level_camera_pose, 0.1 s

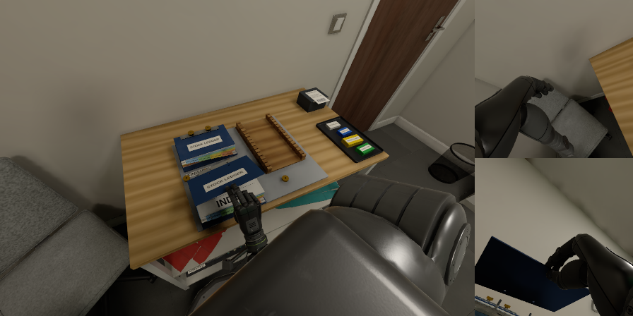R -18 520 303, -41 1 91, -1 -100 1, 0, tips 14 42 124, 24 53 126, 7 55 125, -10 43 56, -22 42 51. L -465 221 235, 0 100 0, 62 0 -79, 96, tips 15 12 123, 21 -106 124, 4 -106 125, -13 -107 122, -28 -104 102. Base. Head -38 50. Camera 663, 0 77 64, 100 0 0
R496630326459501591499400501000t500500500i500500500m500500500r500500500l500500500 L384555309500600500562500421096t500500500i500500500m500500500r500500500l500500500 B500500500 E500500

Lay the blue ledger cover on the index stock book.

R495630326459500591500400500000t501520492i497489495m499489494r500499500
